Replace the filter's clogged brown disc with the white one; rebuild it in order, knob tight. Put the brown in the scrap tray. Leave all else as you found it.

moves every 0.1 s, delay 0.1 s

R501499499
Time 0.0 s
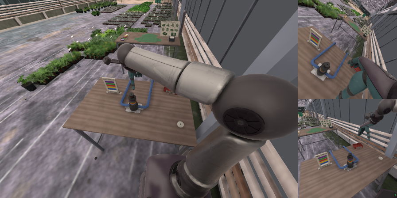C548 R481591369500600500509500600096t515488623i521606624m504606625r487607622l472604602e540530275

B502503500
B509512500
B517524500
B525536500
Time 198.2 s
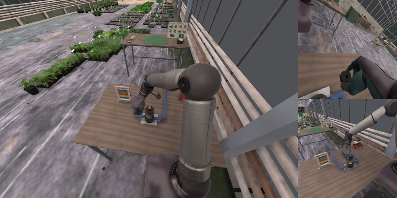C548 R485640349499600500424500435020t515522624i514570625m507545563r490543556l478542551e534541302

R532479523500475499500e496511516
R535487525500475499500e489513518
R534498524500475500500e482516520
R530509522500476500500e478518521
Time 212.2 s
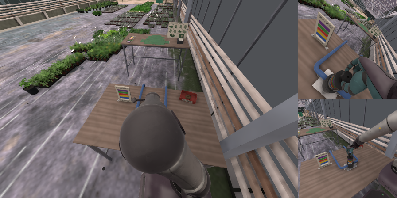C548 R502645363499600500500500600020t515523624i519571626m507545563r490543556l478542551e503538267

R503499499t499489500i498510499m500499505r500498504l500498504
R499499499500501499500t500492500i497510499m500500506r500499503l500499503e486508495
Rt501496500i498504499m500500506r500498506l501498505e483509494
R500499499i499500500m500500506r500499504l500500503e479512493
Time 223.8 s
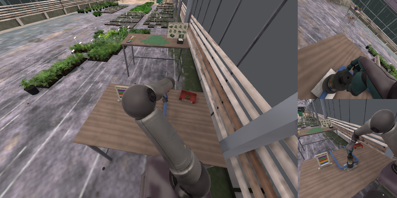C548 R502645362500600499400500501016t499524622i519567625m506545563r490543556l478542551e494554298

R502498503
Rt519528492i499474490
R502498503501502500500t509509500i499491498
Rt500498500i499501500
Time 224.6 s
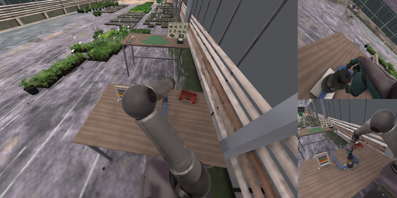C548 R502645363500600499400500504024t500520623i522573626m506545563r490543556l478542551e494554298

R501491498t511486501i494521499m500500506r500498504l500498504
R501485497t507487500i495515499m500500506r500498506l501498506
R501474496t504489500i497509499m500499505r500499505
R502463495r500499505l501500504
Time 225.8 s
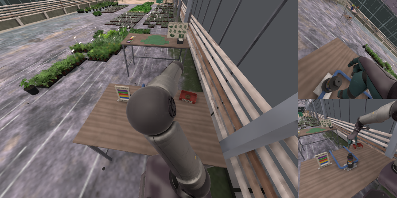C548 R505616357500600500400500505054t515500624i515594625m506544574r490540566l478539559e502541281

hold
hold
hold
hold
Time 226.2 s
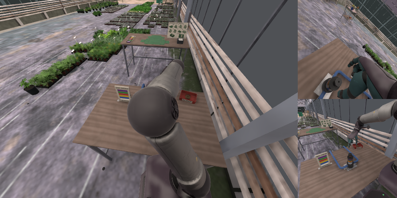C548 R505615356500600500400500505054t515500624i515594625m506544574r490540566l478539559e503540280

hold
hold
hold
hold
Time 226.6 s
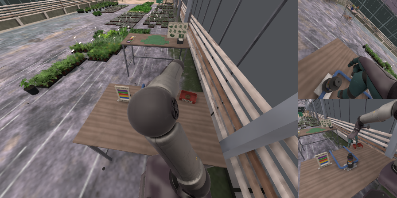C548 R505615356500600500400500505054t515500624i515594625m506544574r490540566l478539559e503540280

hold
hold
hold
hold
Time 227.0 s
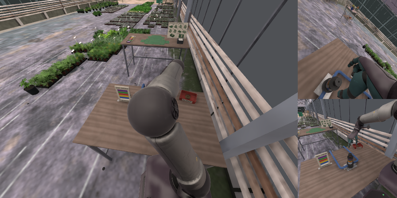C548 R505615356500600500400500505054t515500624i515594625m506544574r490540566l478539559e503540280

done
